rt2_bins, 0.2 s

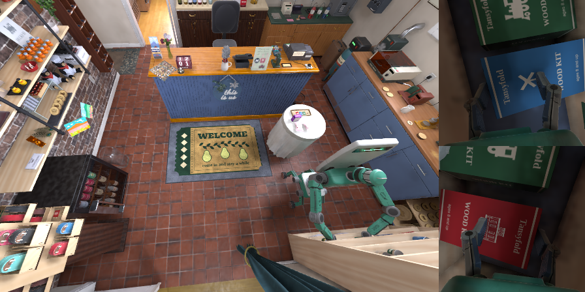R 792 -146 163, 96 18 -20, 20 -2 98, 85. L 788 124 164, 92 -35 -18, -18 1 -98, 82. Base. Camera 291 -1349 1932, -43 6 -90, 8 100 3

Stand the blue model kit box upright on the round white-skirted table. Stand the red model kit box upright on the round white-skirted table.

0 112 129 130 126 124 128 111 113 130 130 128 124 128 111 128 128 128
